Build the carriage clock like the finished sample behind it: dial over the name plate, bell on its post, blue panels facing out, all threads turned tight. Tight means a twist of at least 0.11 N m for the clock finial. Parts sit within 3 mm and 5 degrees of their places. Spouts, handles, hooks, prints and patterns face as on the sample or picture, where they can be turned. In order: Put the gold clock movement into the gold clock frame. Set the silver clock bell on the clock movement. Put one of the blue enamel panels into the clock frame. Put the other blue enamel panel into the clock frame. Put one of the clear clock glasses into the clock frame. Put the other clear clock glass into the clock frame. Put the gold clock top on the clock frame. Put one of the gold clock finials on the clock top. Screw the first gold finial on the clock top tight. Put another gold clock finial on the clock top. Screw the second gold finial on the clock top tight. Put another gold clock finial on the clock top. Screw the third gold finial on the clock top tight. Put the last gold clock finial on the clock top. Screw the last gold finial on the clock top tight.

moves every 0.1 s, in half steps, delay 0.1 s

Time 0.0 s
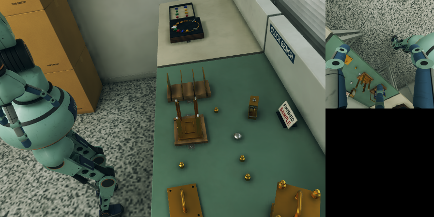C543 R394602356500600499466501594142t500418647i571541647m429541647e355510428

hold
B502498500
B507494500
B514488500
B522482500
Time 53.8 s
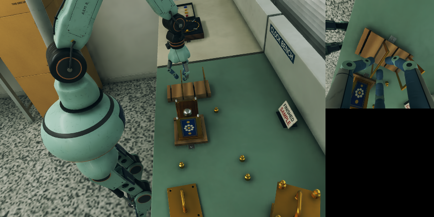C543 R494664473500600500600500499029t500478647i520511646m480511646e453528451

Rt500505500m504498500
Rt500505500i496498500m504498500
Rt500505500i496498500m504498500
Rt500505500i496498500m504498500
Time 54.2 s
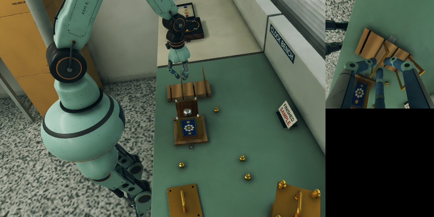C543 R494664473500600500600500499018t500484647i515509646m485509647e453528451

Rt500505500i496498500m504498500
Rt500505500i496497500m504498500
Rt500505500i496497500m504497500
Rt500499500i500499500m505497500
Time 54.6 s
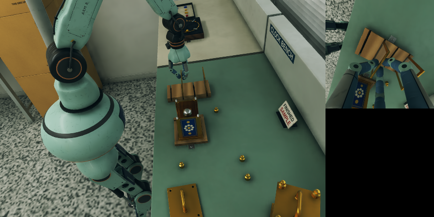C543 R494664473500600500600500499009t500489647i511507647m489507647e453528451

Rt500499499m505496499
Ri501500499m506496499
Rt500503499i498499499m502498499
Rt500512495i487493493m511492492
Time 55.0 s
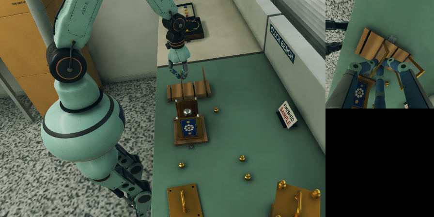C543 R494664473500600500600500499007t500488647i511506647m493505647e453528451

Rt500520489i477487485m521486483
Rt500525484i473484478m527482475
R502492499m526483477
R502480499
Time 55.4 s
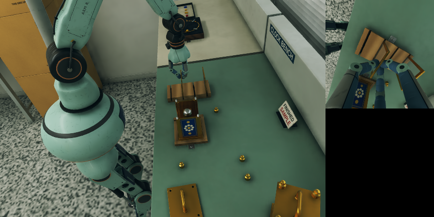C543 R494664473500600500600500499000t500491646i506505644m495505645e453528451

R502458499
R500432496m526483477
R498414485
R496406465501500502500
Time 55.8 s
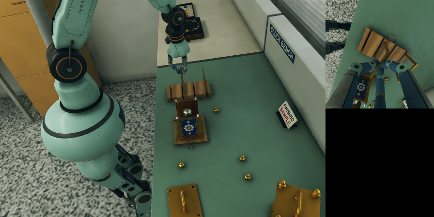C543 R494653472500600500600500499000t500491646i506505644m495505645e445521446

R494412446501500502500
R493424428
R490436414503500501500
R489448405
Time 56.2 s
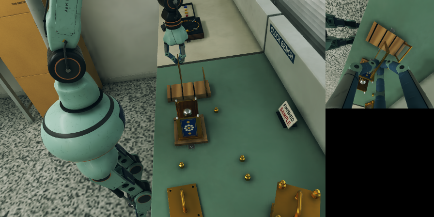C543 R493635460500600502600500499000t500491646i506505644m495505645e432513435

R489460400501500502500
R490470398501500502500
R490478393501500502500
R488486390502500499500
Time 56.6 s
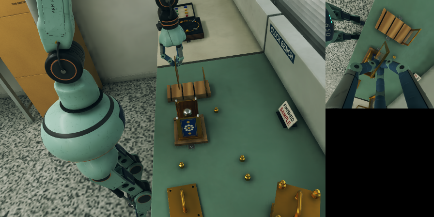C543 R491627438500600504600500499000t500491646i506505644m495505645e423509428

R489496396
R489504405501500502500
R492512426
R496518449
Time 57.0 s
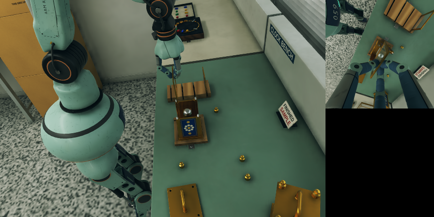C543 R488626417500600507600500499000t500491646i506505644m495505645e423509423

R498520471
R499516489
R499510498500500500500
hold
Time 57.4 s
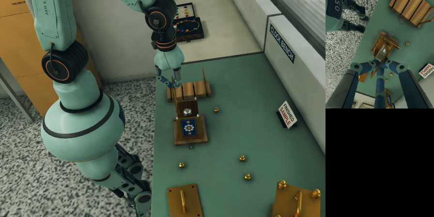C543 R488630411499600506600501499000t500491646i506505644m495505645e425510422

hold
R500500500
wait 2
R498508501
R497518502
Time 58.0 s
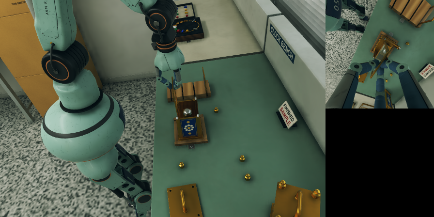C543 R488630411500600506600500499000t500491646i506505644m495505645e426510422

R498522501
R500518500
R499514498
R499512498
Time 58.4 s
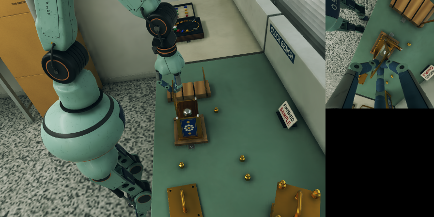C543 R488635411499600506600501499000t500491646i506505644m495505645e428511421

R499510498
R499508498
R499508498
R500510500
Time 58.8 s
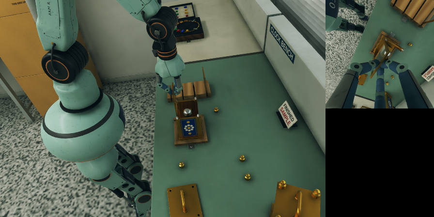C543 R487637411500600506600500499000t500491646i506505644m495505645e430511421

hold
R500502500
hold
hold
R500508504496500500500
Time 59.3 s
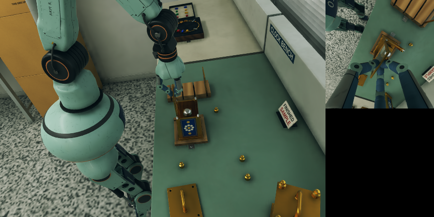C543 R487638411500600506600500499000t500491646i506505644m495505645e431512421

R501518511489500501500
R502530512488500502500
R503542510491500500500
R503556505496500500500
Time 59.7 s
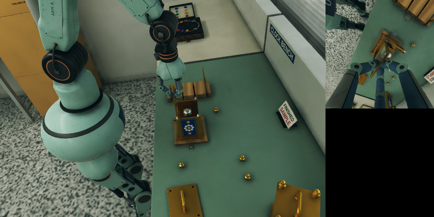C543 R488643413498600499600502499000t500491646i506505644m495505645e436514422

R501564502
R500562500
R500556500
R500544500
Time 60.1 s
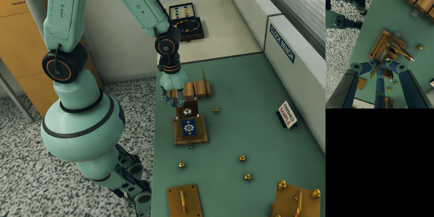C543 R488656413498600498600502499000t500491646i506505644m495505645e447519421

R500530500
R500516500
R500510500
hold
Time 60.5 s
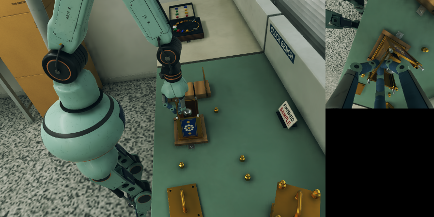C543 R488662413498600498600502499000t500491646i505505644m495505645e451522420

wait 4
R500500500
hold
hold
hold
Rt500515492i485490489m517489488
Rt500503499i497498499m503498499
Rt500498500i502501500m498501500
Rt500496500i504502500m496502500
Rt500493500i507503500m491504500
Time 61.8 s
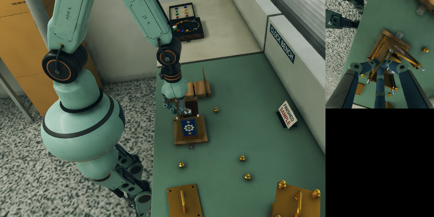C543 R488662413498600498600502499004t500488647i507506645m494506646e451522420

Rt500493499i507502501m491503500
Rt500495500i506502502
Rt500498500
R500492500i502501501
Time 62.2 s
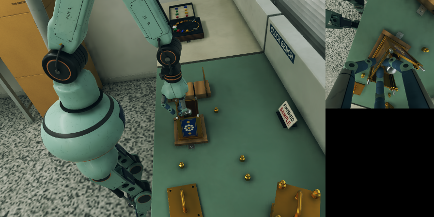C543 R488662413498600498600502499019t500481646i514508646m485509646e451522420

R500472500
R503454505
R510444517
R522448538
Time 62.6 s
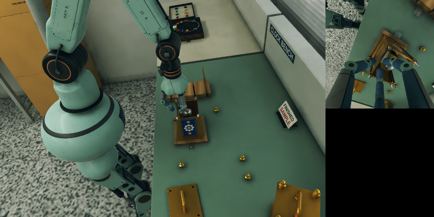C543 R488655414499600498600501499020t500481647i515509646m484509646e444518422

R538458566
R551474589500500500500
R557488599
R558498601502500499500
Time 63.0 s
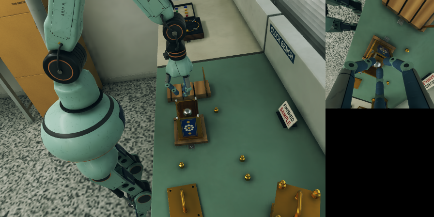C543 R497647429499600498600501499020t500481647i515509646m484509646e444518430

R558504605
R557510603
R558516601503498498500
R558520601
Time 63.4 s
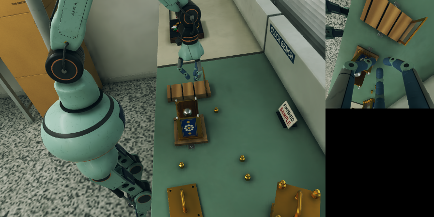C543 R509648452499600498600501499020t500481647i515509646m484509646e453524439

R553520592
R544522576
R530522552
R517520530
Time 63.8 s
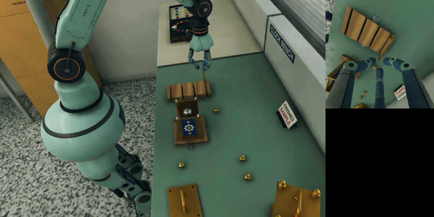C543 R519653471499600499600501500020t500481647i515509646m484509646e461533448

R507516512501500497500
R502512503
R500506500
hold
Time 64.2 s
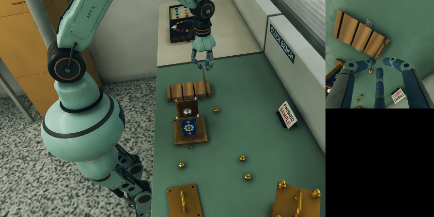C543 R521656473500600499600500500020t500481647i515509646m484509646e462535449

hold
hold
hold
R496514500502500499500t500496500i504502500m496502500
R492528502
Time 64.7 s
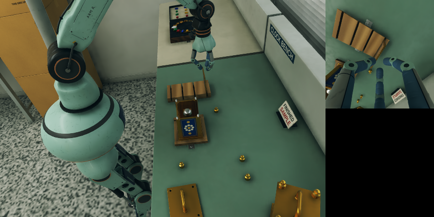C543 R521656473500600500600500500021t500481647i515509646m484509646e462535449

R494534501i504502500
R498532501501502502500m498501501
R500522500
R500514500500500500500
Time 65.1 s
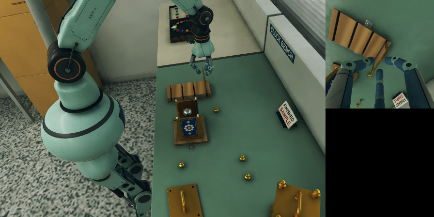C543 R520663473500600500600500499029t500477647i520511646m480511646e465538450

hold
R500502500
hold
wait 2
Rt500505500i496498500m505497500
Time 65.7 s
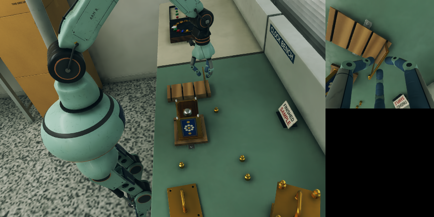C543 R520664473500600500600500499030t500477647i520511646m480511647e465538451

hold
Rt500505500i496498500m505497500
Rt500505500i496498500m505497499
Rt500505500i496498500m505497499
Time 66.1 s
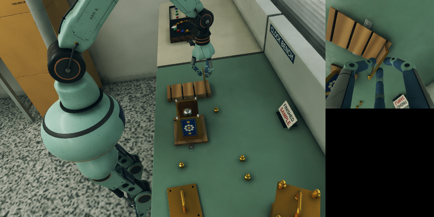C543 R520664473500600500600500499019t500483647i516509646m485508647e465538451

Rt500505500i496498500m505497500
Rt500505500i496497500m504498500
Rt500505500i496497500m504498500
Rt500503500i496497500m505497500
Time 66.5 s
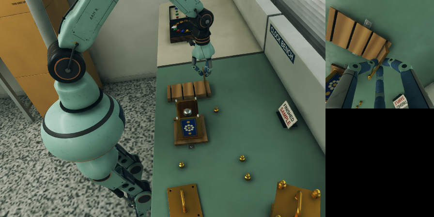C543 R520664473500600500600500499008t500488647i511507647m490506647e465538451

Rt500500499i495497500m500499500
Rt500499499i495497499
Ri494497499
Rt500506498i495496497m507496497
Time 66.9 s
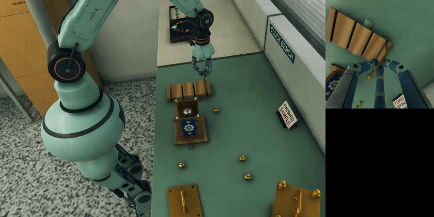C543 R520664473500600500600500499006t500487647i507505647m491506647e465538451

Rt500516492i485490489m518489488
Rt500524486i477485480m527484479
Rt500525484i474483477m528483476
R500492500i474484477
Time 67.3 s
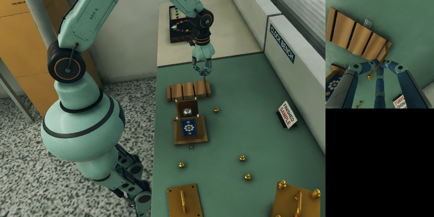C543 R520665473500600500600500499000t500490646i505504646m495504645e465538451

R500478500t500523485i474484476
R499458498
R498434492
R496418477i474484477
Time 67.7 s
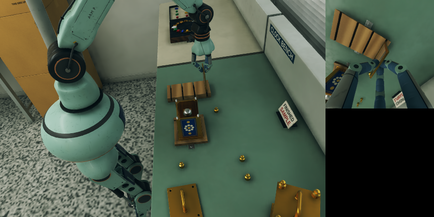C543 R520656473500600500600500499000t500490646i505504646m495504645e461534449

R490412455502500499500
R485420433503500501500
R484430419
R482440411501500502500
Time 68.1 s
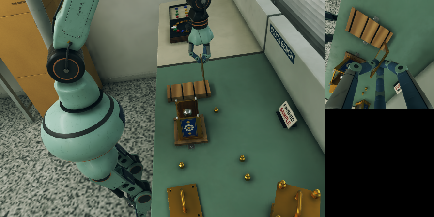C543 R517639460500600502600500499000t500490646i505504646m495504645e451523439

R480448405503500501500
R478456402
R479462399501500502500
R479470399501500502500
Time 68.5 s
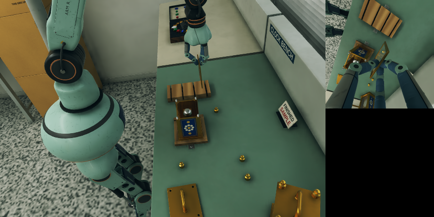C543 R513629439500600504600500499000t500490646i505504646m495504645e442516430

R477476396503500501500
R479486399
R481498410
R485510430500500500500
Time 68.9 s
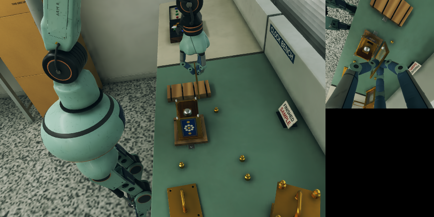C543 R508626417500600506600500499000t500490646i505504646m495504645e437514423

R492520458
R495522480
R499518494
R500510500
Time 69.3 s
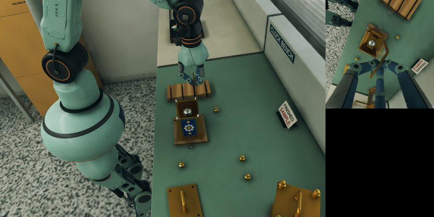C543 R507630411500600506600500500000t500490646i505504646m495504645e439515420

hold
R500500500
hold
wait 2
R501508502499500503500
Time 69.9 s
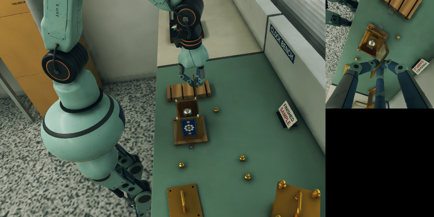C543 R507630411500600506600500499000t500490646i505504646m495504645e439515420

R501516506499502505500
R501520506
R501518502499500503500
R500514500
